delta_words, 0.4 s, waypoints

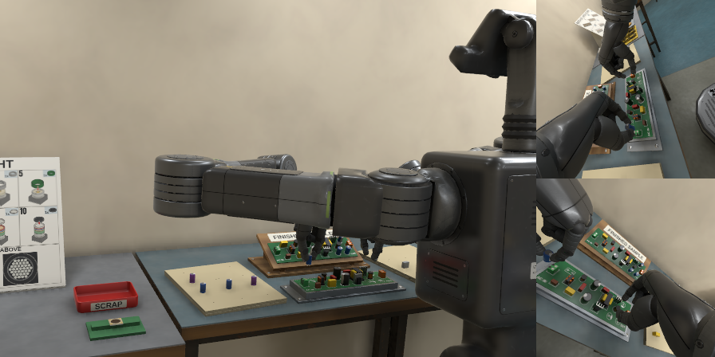R 260 410 1292, -1 100 4, -40 -5 92, 9, tips 15 30 124, 15 64 126, 7 44 74, -10 40 66, -21 39 60. L 115 404 1231, 1 100 0, -73 1 -68, 1, tips 15 -35 124, 17 -56 125, 7 -45 63, -10 -43 56, -22 -42 51. Camera 1301, 1 19 98, 100 -6 0

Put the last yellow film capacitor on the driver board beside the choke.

R right 88 down 4 away 49 tipnear 2 ccw 4 tipright 1 close 1t500501500i500500500m500500500r500501499l500500500 L right 96 away 36 tipaway 1 tipright 1 close 1t503484495i501516494m500500500r500500500l500500500
